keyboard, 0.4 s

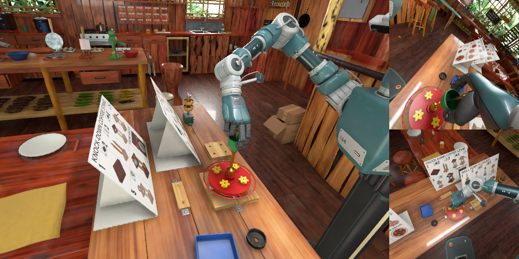R 150 363 544, 0 100 -1, 19 -1 -98, 53, tips 17 11 124, 24 79 126, 6 80 125, -10 42 56, -22 42 51. Base. Camera 593, 2 52 85, 100 -4 0

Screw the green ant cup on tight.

> d1 w1 q5 z7 thumb -1 -1 0 index 0 2 0 middle 0 2 0 ring 1 -1 5 little 1 -2 5
